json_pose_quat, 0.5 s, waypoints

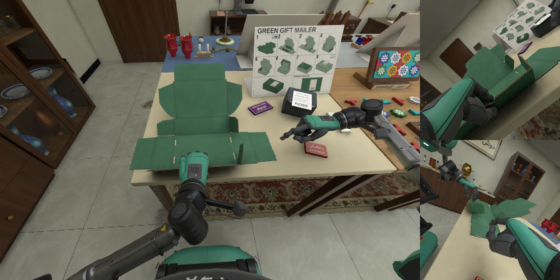R 468 -332 843, -14 46 -88, 26 87 41, 0, tips 33 78 94, 29 110 121, 6 40 64, -10 37 59, -22 38 54. L 390 8 843, 48 1 -88, -87 7 -48, 1, tips 15 -37 124, 21 -53 126, 4 -53 125, -13 -51 122, -28 -53 109. Base. Head -3 43. Camera 139 -4 1282, 63 -4 -77, -5 -100 1
{"right": {"position": [0.468, -0.332, 0.843], "rotation": [0.099, -0.113, -0.963, -0.225], "gripper": 0.000, "thumb": [0.033, 0.078, 0.094], "index": [0.029, 0.110, 0.121], "middle": [0.006, 0.040, 0.064], "ring": [-0.010, 0.037, 0.059], "little": [-0.022, 0.038, 0.054]}, "left": {"position": [0.390, 0.008, 0.843], "rotation": [0.185, -0.660, 0.709, -0.166], "gripper": 0.001, "thumb": [0.015, -0.037, 0.124], "index": [0.021, -0.053, 0.126], "middle": [0.004, -0.053, 0.125], "ring": [-0.013, -0.051, 0.122], "little": [-0.028, -0.053, 0.109]}, "base": [0.000, 0.000, 0.000], "head": [-0.052, 0.752]}

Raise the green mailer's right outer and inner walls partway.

{"right": {"position": [0.465, -0.336, 0.821], "rotation": [0.098, -0.117, -0.962, -0.226]}, "left": {"position": [0.408, 0.012, 0.870], "rotation": [0.103, -0.657, 0.742, -0.089], "gripper": 0.000, "thumb": [0.020, -0.071, 0.107], "index": [0.019, -0.033, 0.116], "middle": [0.005, -0.045, 0.121], "ring": [-0.012, -0.044, 0.119], "little": [-0.028, -0.050, 0.109]}, "head": [-0.049, 0.753]}
